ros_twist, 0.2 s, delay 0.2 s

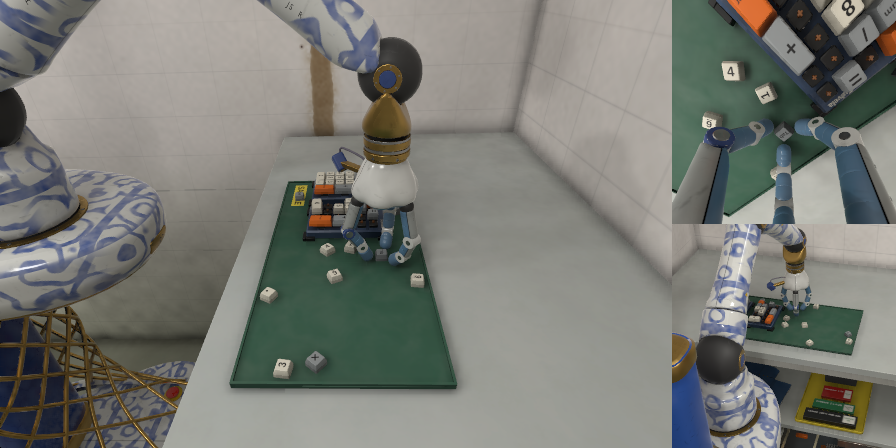R 600 -24 22, 0 -1 -100, 97 25 -1, 29, tips 0 -23 147, 20 11 147, -20 11 147. Base. Camera 554 -497 372, -4 84 -54, 100 3 -3

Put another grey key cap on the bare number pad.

twist: {linear: {x: 0.001, y: 0.000, z: 0.049}, angular: {x: 0.00, y: 0.00, z: 0.00}}
gripper: {position: 0.030}
thumb: {thumb_x: 0.000, thumb_y: 0.000, thumb_z: 0.000}
index: {index_x: 0.000, index_y: 0.000, index_z: 0.000}
middle: {middle_x: 0.000, middle_y: 0.000, middle_z: 0.000}
cmd_vel: {linear: {x: 0.000, y: 0.000}, angular: {z: 0.00}}
